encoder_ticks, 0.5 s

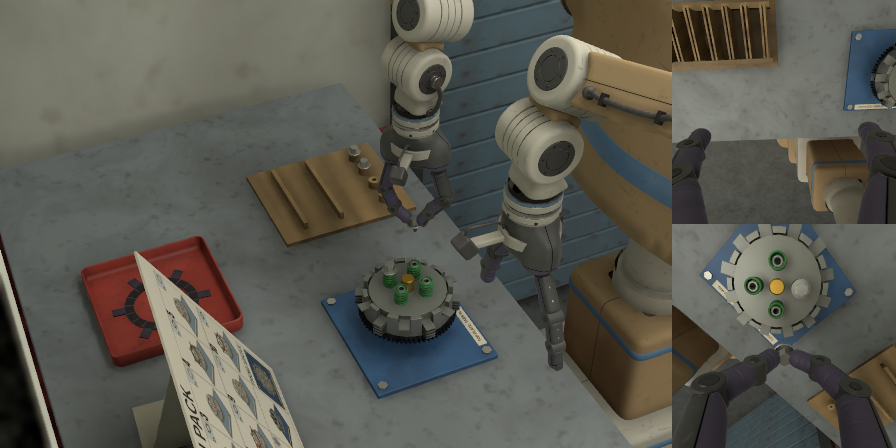R joints 119 11 -112 113 -65 19 -125, 332 -124 164, -1 -1 -100, 71 -70 0, 6, tips 0 -11 145, 0 12 146. L joints 131 21 -110 112 -71 32 -90, 347 171 249, 0 0 -100, 0 -100 0, 126, tips 0 75 146, 0 -74 147. Torso joints 501. Base. Camera 859 921 1128, -28 -71 -64, -92 39 -3
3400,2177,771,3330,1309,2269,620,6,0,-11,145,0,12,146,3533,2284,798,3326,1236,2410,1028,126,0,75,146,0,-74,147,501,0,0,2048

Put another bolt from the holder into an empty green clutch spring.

3373,2022,733,3178,1365,2283,244,0,0,3,138,0,-11,134,3533,2284,798,3326,1236,2410,1028,126,0,75,146,0,-74,147,501,0,0,2048
